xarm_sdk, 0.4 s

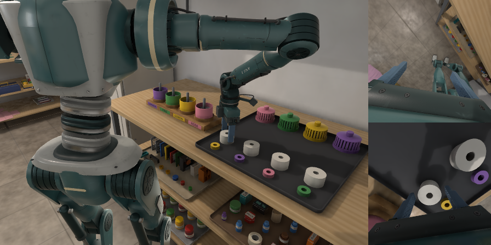R 256 -398 37, 0 0 -100, -96 -29 0, 74. L 302 284 257, 0 0 -100, 0 -100 0, 110. Base. Camera -576 -379 502, 88 16 -45, 16 -99 -2
right.set_servo_cartesian([255.8, -398.1, 37.3, 179.8, 0.1, -73.1])
right.set_gripper_position(573)
left.set_servo_cartesian([302.1, 284.4, 257.0, 180.0, 0.0, 0.0])
left.set_gripper_position(850)
base.move(0.0, 0.0, 0.0)

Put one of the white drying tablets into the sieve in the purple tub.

right.set_gripper_position(380)
base.move(-0.1, 0.0, 0.0)
